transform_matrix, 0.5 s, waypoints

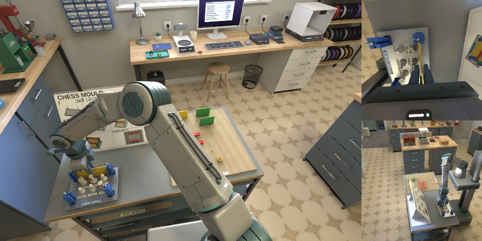R 438 456 74, 1 -1 -100, 100 6 1, 12. Base. Camera 4 138 747, 70 -10 -71, -15 -99 0
matrix: -0.065 0.998 0.008 0.438 0.998 0.065 -0.008 0.456 -0.008 0.007 -1.000 0.074; gripper: 0.012
base: 0.000 0.000 0.000

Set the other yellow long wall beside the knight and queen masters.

matrix: -0.057 0.998 0.004 0.448 0.998 0.057 -0.006 0.437 -0.006 0.004 -1.000 0.116
base: 0.000 0.000 0.001
